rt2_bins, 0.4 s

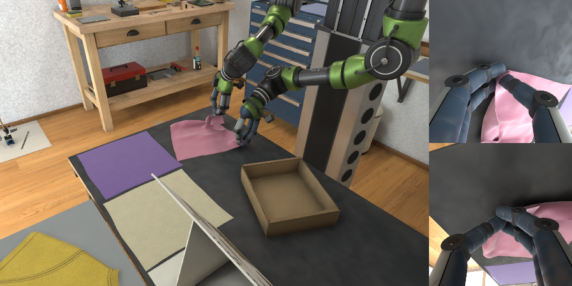R 298 -214 48, 26 0 -97, 2 100 1, 0, tips 0 -2 143, 12 3 145, -12 7 147. L 308 -36 28, 37 4 -93, 92 11 37, 0, tips 0 3 145, 12 -3 146, -12 -5 148. Base. Camera 826 645 617, -43 -70 -58, -86 51 1

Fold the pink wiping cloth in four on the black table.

0 127 128 128 130 130 121 248 128 118 131 128 138 131 128 138 131 128 128 128 128 128 128 255 128 128 128 128 128 128 128 128 128 128 128 128
